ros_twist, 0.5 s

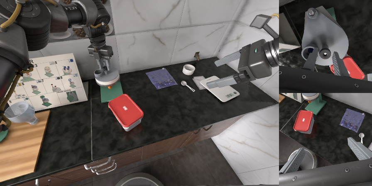R 427 -261 368, 41 49 -77, 83 -55 9, 110. L 667 185 222, 0 0 -100, -28 -96 0, 37. Base. Camera 128 -1 610, 66 -1 -75, -1 -100 0

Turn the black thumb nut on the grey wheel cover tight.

right_twist: {linear: {x: 0.000, y: 0.000, z: 0.000}, angular: {x: 0.00, y: 0.00, z: 0.00}}
right_gripper: {position: 0.110}
left_twist: {linear: {x: 0.002, y: 0.001, z: 0.000}, angular: {x: 0.00, y: 0.00, z: 1.56}}
left_gripper: {position: 0.037}
cmd_vel: {linear: {x: 0.000, y: 0.000}, angular: {z: 0.000}}
